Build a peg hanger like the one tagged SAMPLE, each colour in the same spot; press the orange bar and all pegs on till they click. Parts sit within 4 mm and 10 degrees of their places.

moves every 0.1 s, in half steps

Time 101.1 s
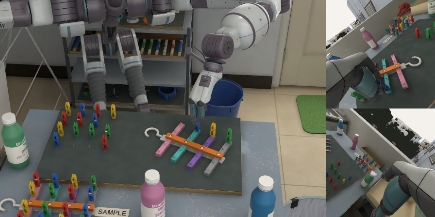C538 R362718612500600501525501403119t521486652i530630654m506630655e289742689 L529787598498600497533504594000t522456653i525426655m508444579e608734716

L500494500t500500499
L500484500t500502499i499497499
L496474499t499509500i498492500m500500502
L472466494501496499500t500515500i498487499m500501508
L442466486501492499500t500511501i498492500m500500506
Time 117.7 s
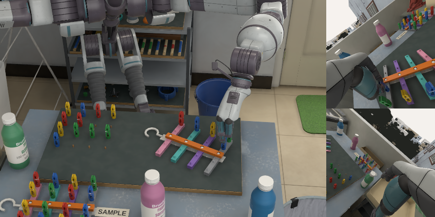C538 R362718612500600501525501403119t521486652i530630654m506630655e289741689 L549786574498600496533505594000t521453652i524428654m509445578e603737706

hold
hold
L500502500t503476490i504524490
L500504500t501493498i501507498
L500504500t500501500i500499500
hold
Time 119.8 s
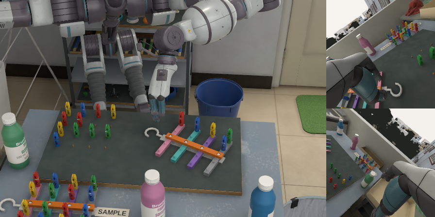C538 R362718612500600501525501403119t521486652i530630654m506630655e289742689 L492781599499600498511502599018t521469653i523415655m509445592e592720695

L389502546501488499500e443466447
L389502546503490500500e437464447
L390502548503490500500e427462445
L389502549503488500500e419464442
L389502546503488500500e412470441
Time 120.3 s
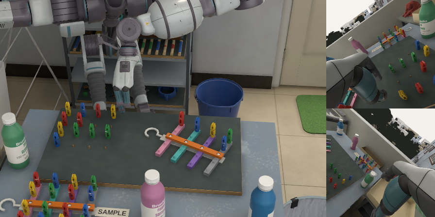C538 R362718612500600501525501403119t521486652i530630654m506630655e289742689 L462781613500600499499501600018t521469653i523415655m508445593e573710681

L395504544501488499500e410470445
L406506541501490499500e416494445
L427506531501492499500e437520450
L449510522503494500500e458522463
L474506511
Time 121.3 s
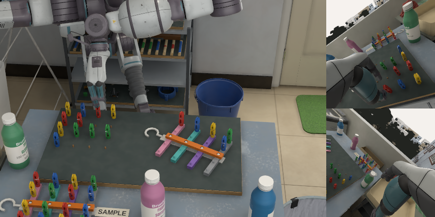C538 R362718612500600501525501403119t521486652i530630654m506630655e289742689 L441783622500600501491499600018t521469653i523415655m508445593e552710667

hold
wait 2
L500518497t500496500i500504500
L500534497t500495500i500505500
L500534500t500495500i501505500
L500522500t500496500i501505500
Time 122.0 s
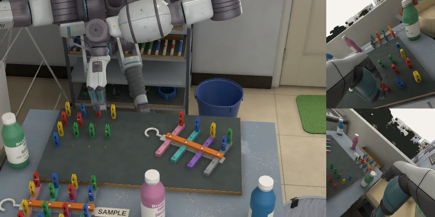C538 R361718611500600501525501403119t521486652i530630654m506630655e289742689 L441788621500600501491499600011t521464653i523420655m508445593e552713665

L499510501t500496500i501505500
Lt500496500i500505500
Lt500496500i500505500
Lt500496500i501505500
Lt500496500i501505500
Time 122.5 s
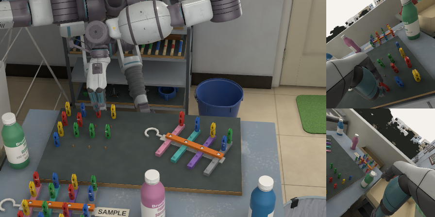C538 R361718612500600501525501403119t521486652i530630654m506630655e289742689 L441790621500600501491499600002t522459653i524427655m508445593e552714665

Lt500495500i501505500
L500496500t500495498i500505498m500501499
L500484500t501489496i502511496m500501496
L506464497500502500500t502483494i503517493e505476514
L516440493m500500496
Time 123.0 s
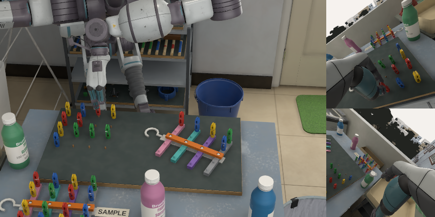C538 R361718611500600501525501403119t521486652i530630654m506630655e289742689 L442786621500600501492499600000t522456653i525429655m508446590e553712666

L534428486500504500500i502517494m500500496
L563432476500508500500m500500496
L588446465499512501500m500500496e581502555
L601470458499514501500e591516559
L607490455499514501500t502483495m500500496e587534555
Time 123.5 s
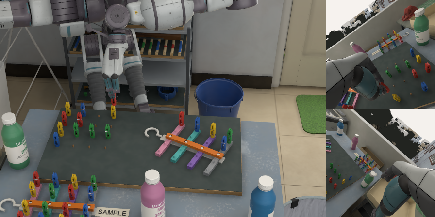C538 R362718612500600500525500403119t521486652i530630654m506630655e289742689 L460770614500600500501500600000t522457653i524430655m508446584e570710678

L607500455499512501500e580538554
L607500455499512501500m500500496e571536553
L607500455497514500500e566536553
L608502456497514500500m500499498
L608504456499514501500
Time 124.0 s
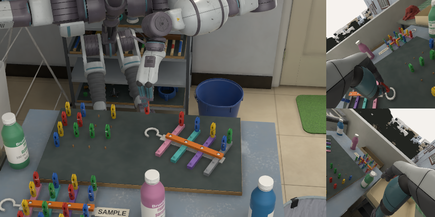C538 R361718612500600500525500403119t521486652i530630654m506630655e289742689 L489770601500600499514501599000t522456653i524430655m508445579e589720692

L607506455499512501500e546536545
L607508455497512500500e538534539
L605512456497512500500e533536534
L605520456499512501500e528536529
L603524456497512500500e524534524
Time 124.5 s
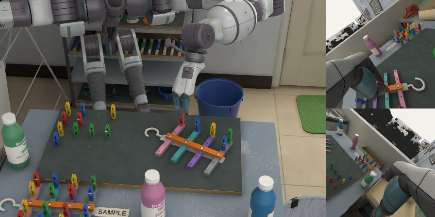C538 R361718612500600500525500403119t521486652i530630654m506630655e289742689 L517773588498600498526503597000t522456653i524430655m508445579e600730703

L595534460497512500500e519534520
L578536469497510500500
L551540478500506500500
L527532488
L510518496499502499500
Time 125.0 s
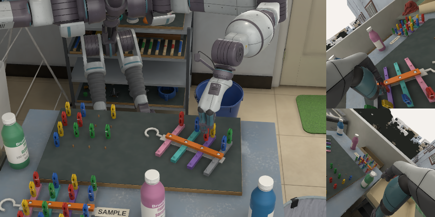C538 R362718612500600501525501403119t521486652i530630654m506630655e289742689 L535783581498600497533503594000t522456653i524430655m508445579e603738705

hold
hold
hold
L503502500497502503500
L504504501497504506500
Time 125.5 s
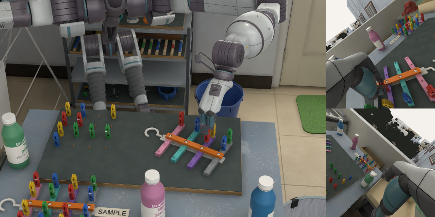C538 R361718612500600501525501403119t521486652i530630654m506630655e289742689 L535783581498600496534505594000t522456653i524430655m508445579e604739706

L506504503496504507500
L504502501494504506500
L501502501
L500506500
L500514500501500501500
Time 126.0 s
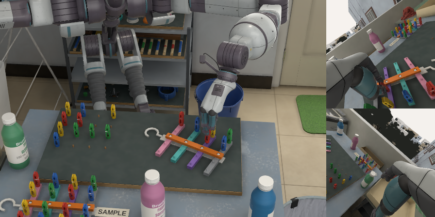C538 R362718612500600501525501403119t521486652i530630654m506630655e289742689 L536784581494600493537509593000t522456653i524430655m508445579e605742708

L500520500
L500516500
hold
hold
L501508499500500500500
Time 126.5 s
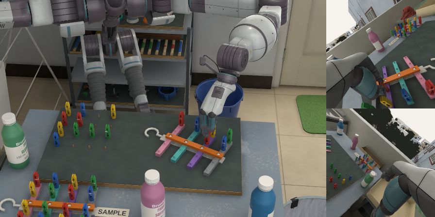C538 R361718612500600500525500403119t521486652i530630654m506630655e289742689 L536786581493600493537509593000t522456653i524430655m508445579e605743708

Lt503480493i504521492
L501510499t504469487i506531485
L501514499t505466485i507534483
L503522497t504466485i506536482e500500500
L504532499t505466485
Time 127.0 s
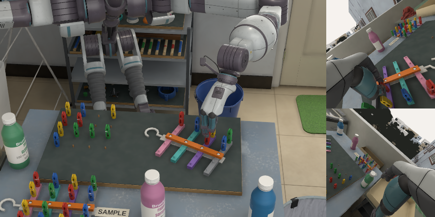C538 R361718612500600500525500403119t521486652i530630654m506630655e289742689 L536787581493599493537509593000t521455652i525430655m508445579e606743708

L504532499
L506530497
L503512497
L499496499
L497494500
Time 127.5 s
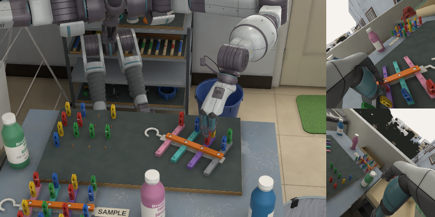C538 R361718612500600501525501403119t521486652i530630654m506630655e289742689 L536787581493600493537509593000t521455652i525430655m508445579e605743708

L499494501
hold
hold
hold
hold
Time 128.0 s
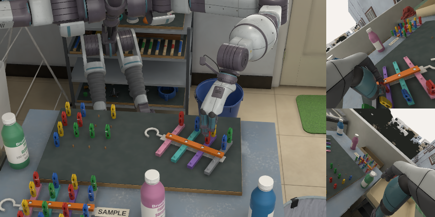C538 R362718612500600501525501403119t521486652i530630654m506630655e289742689 L536786581493600493537509593000t521455652i525430655m508445579e605742708

L500488500
L500480500
L500484500
hold
hold
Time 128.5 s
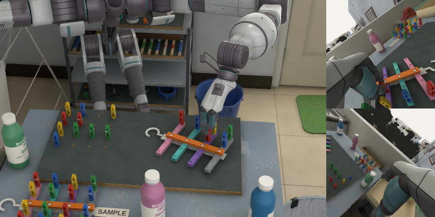C538 R361718612500600501525501403119t521486652i530630654m506630655e289741689 L536783581493600493537509593000t521455652i525430655m508445579e605742708

L501500499499502501500
L503498497497504506500
L504496499497504506500
L504498499497504506500
L504498499496504507500
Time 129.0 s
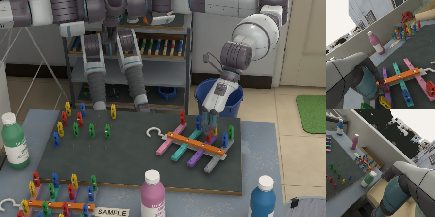C538 R362718612500600501525501403119t521486652i530630654m506630655e289742689 L537783580490599492539512591000t521455652i525430655m508445579e606743709

L504496499
L501498499499502504500
L500502500
L500512500e500498500
L499518501
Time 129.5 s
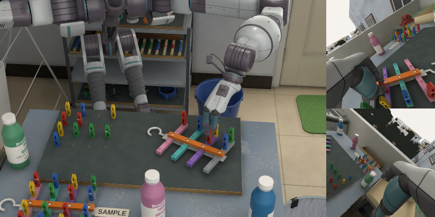C538 R362718612500600501525501403119t521486652i530630654m506630655e289742689 L537784580487599491540514591000t521454652i525430655m508445579e607745710

L499514501
hold
hold
hold
hold
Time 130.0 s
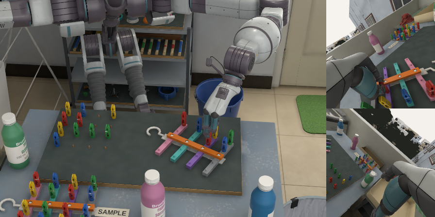C538 R362718612500600501525501403119t521486652i530630654m506630655e289742689 L537786580487599491540514591000t521454652i525429655m508445579e607745710

L500504500
L503512500
L506522500
L507534499
L507536499
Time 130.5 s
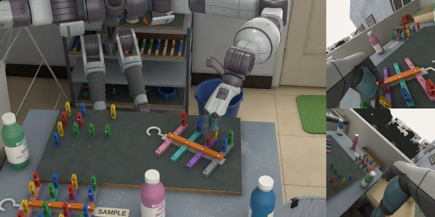C538 R361718612500600500525500403119t521486652i530630654m506630655e289742689 L537787580486598489540515590000t521453652i525429655m508445579e607746710

L506534497
L503514497
L500494500
L500492500
L499492501
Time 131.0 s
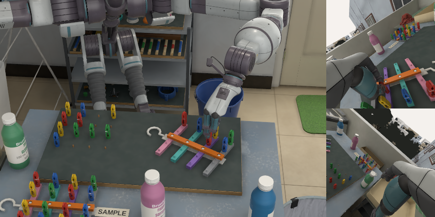C538 R362718611500600501525501403119t521486652i530630654m506630655e289742689 L537786580487599491540514591000t521454652i525429655m508445579e607746710

hold
hold
hold
hold
hold
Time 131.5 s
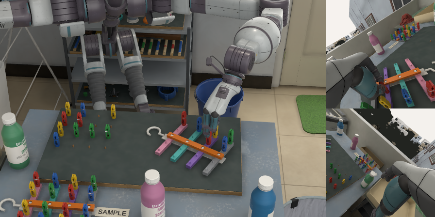C538 R362718611500600501525501403119t521486652i530630654m506630655e289742689 L537786580487599491540514591000t521454652i525429655m508445579e607746710

hold
L500488500e500488503
L500482500
L500484500
hold
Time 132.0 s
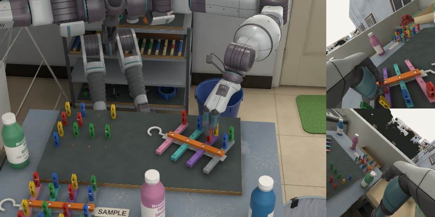C538 R361718612500600501525501403119t521486652i530630654m506630655e289741689 L537783580487599491540514591000t521454652i525429655m508445579e607744710

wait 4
L500496503
hold
hold
hold
L500488500
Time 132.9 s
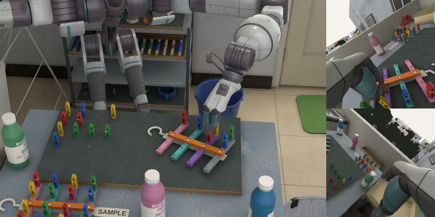C538 R362718612500600501525501403119t521486652i530630654m506630655e289741689 L537783580487599491540514591000t521454652i525429655m508445579e607744710

L499476501499500501500
L501456504499498501500
L507440513499496501500
L521426539499488504500e514470540
L536428566500480506500
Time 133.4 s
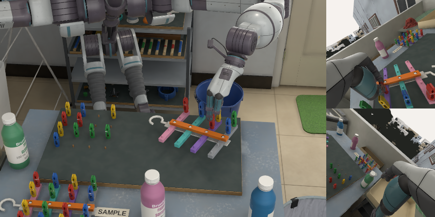C538 R361718611500600501525501403119t521486652i530630654m506630655e289741689 L540769585486598488534516593000t521454652i525429655m508445579e608740714

L547468586498476507500
L549524591497476506500
L540570570499480504500
L525588540499486504500e517530561
L510580519500492503500
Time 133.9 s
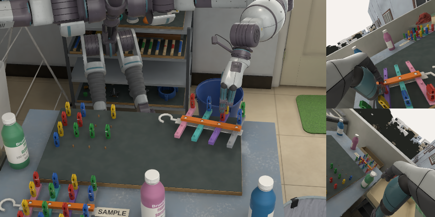C538 R362718612500600501525501403119t521486652i530630654m506630655e289742689 L550781603484597483515519597000t520454652i525429655m508445579e617744738

L503558509
L500528503
L501508501
hold
hold
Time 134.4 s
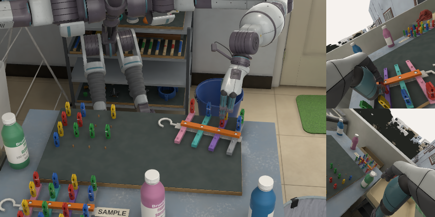C538 R362718612500600501525501403119t521486652i530630654m506630655e289742689 L551786604484597484515519597000t520454652i525429655m508445579e617747739

hold
L500510500497498503500
L501520501
L501524501499500504500
L503528500
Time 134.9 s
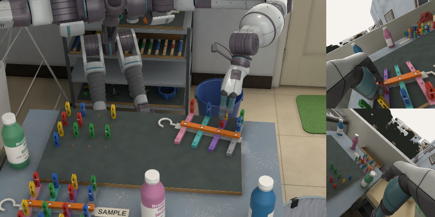C538 R361718612500600500525500403119t521486652i530630654m506630655e289742689 L550787604482597482514521597000t520452652i525428656m508445579e617748740

L501530499
hold
hold
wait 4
L501512499
L500500497
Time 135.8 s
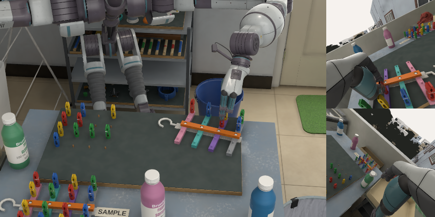C538 R361718612500600500525500403119t521486652i530630654m506630655e289742689 L550787604482597482514521597000t520453652i525428656m508445579e618748741

L493498490
L483498483
L471498470e491486462
L458500457
L450500445499500499500
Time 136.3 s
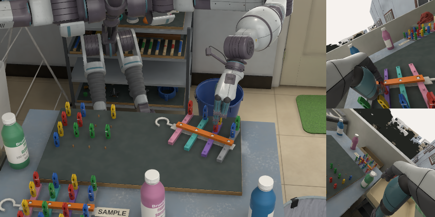C538 R361718612500600500525501403119t521486652i530630654m506630655e289742689 L543787596482597483514520597000t520453652i525428656m508445579e615746732

L446500441
L449500444
L456500451e477490442
L467500466
L476500478
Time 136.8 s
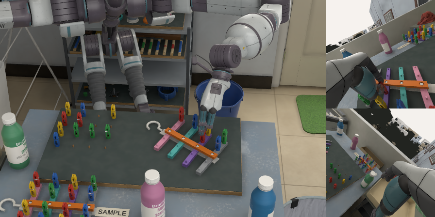C538 R361718612500600501525501403119t521486652i530630654m506630655e289742689 L531787583483597483514520597000t518453651i525428656m508445579e609744715

L489500489
hold
hold
hold
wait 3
L501502499t509468485
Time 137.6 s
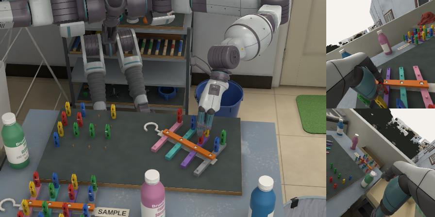C538 R362718612500600501525501403119t521486652i530630654m506630655e289742689 L531787583483597482514520597000t518453651i525428656m508445579e608744714

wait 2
Lt507475490i504529487
Lt502491498i501510497
Lt500501500i499500500
Li500499500
Lt500501500
Li500500499
Lt500503500i499498500
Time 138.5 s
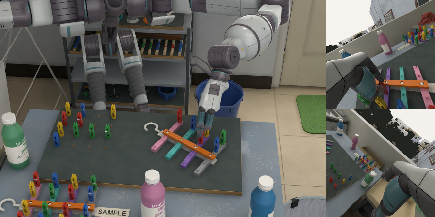C538 R361718612500600501525501403119t521486652i530630654m506630655e289742689 L531787582483597482514520597000t518455652i526426656m508445579e608744714

Lt501508500i498493499m500501504
L500502500500500500500t503514501i498489499m500500507
Lt503517501i498492499m500501509
Lt503516502i499497500m500500507
Lt502511501m500499504
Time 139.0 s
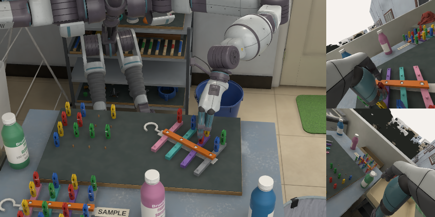C538 R361718612500600501525501403119t521486652i530630654m506630655e289742689 L531787582483597482514520597018t522470653i523416655m508446588e608744713

Lm500500503
Lm500500503
L500500500501502499500t499500500
L499494496509510489500t498496500m500500502
L497488491519520479500t498494500
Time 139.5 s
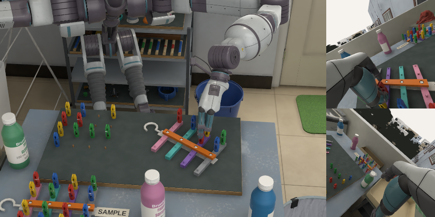C538 R362718612500600501525501403119t521486652i530630654m506630655e289742689 L531787582486598485517517597023t523474653i523417655m509446592e607743712

L493482490523526475500t499493500
L493484493522526476500t499495500
L496480496513516485500
L494478500e489478489
L469480505500494500500e487476487
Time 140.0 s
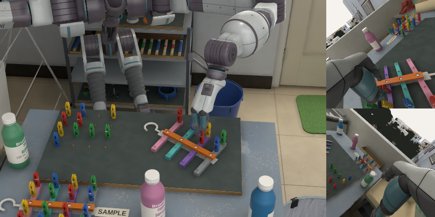C538 R361718611500600501525501403119t521486652i530630654m506630655e289742689 L530782581500600500535499594015t522467653i523417655m509446592e601736702

L433484509500488500500e482478479
L399492511500484500500e471474464
L382496514500482500500e461470454
L377496516499482499500e454466450
L377498516499482499500e447464445
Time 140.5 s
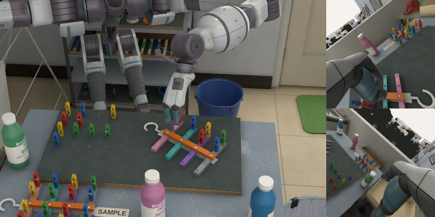C538 R361718611500600501525501403119t521486652i530630654m506630655e289742689 L504779585500600500521500598015t522467653i523417655m509446592e592729692

L378500515500482500500e437468438
L378500515500482500500e430468437
L377506516500480500500e423472435
L377506516500482500500e415472435
L387508515500484500500e415476441
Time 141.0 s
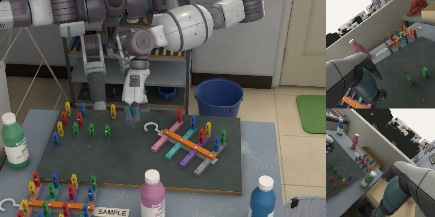C538 R362718612500600501525501403119t521486652i530630654m506630655e289742689 L471780590500600500503500600015t522467653i523417655m509446592e572720675

L398510513500484500500e417482446
L421516510500488500500e433494457
L445518509500492500500e452496471
L474512505e475498485
Le493502496
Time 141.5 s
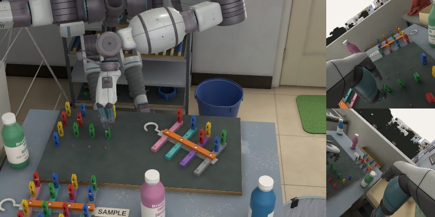C538 R361718612500600501525501403119t521486652i530630654m506630655e289742689 L452784593501600500493500600015t522467653i523417655m509446592e557718666

hold
L500500500
hold
hold
hold
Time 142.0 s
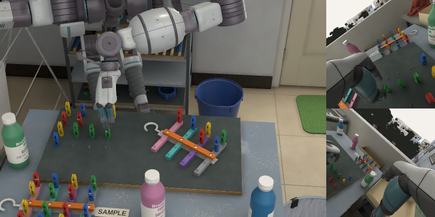C538 R361718612500600501525501403119t521486652i530630654m506630655e289742689 L452784593501600500493500600015t522467653i523417655m509446592e557718666

L500500500
hold
hold
L500516500t500498500i500503500
L500530500t500495500i501506500
L500530500
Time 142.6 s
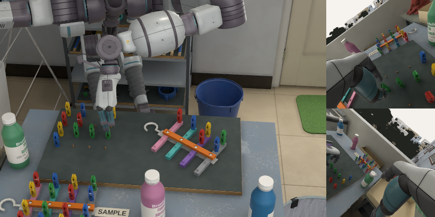C538 R361718612500600501525501403119t521486652i530630654m506630655e289742689 L452788593500600500493500600011t522464653i524421655m509446593e557720665

L500520500t500495500i501506500
L500510500t499495500i500506500
L500504500i500506500
Lt500495500i501506500
Lt500495500i501506500
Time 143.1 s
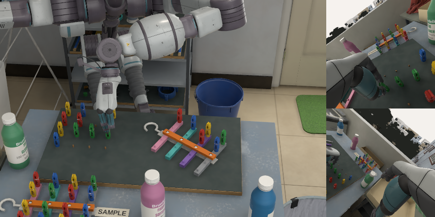C538 R361718612500600501525501403119t521486652i530630654m506630655e289742689 L452790593500600500493500600001t521458654i524428656m509446593e557722664

Lt500499499i500502499
Lt501493498i501508497m500500499
L500494500t501486495i502514494m500501496
L500480500t502482494i503518493e499486504
L520470500499504501500i503517494m500500496e520484517
